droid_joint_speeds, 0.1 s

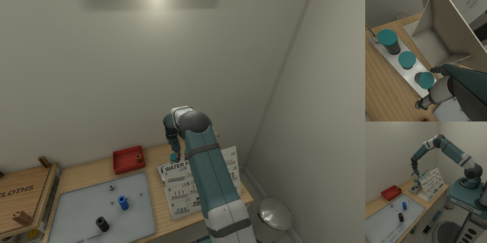R joints 0 53 77 49 167, 686 -9 195, 59 13 -79, -78 -18 -61, 96, tips 12 20 127, 23 130 111, 5 145 110. Torso joints 756. Base. Camera 21 146 940, 74 -25 -62, -32 -95 0

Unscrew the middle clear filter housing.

[0.29, 0.00, -0.25, 0.31, -0.07, 0.00, 0.000, 0.000, 0.000, 0.000, 0.000, 0.000, 0.000, 0.000, 0.000, 0.000, 0.000, 0.000, 0.00]
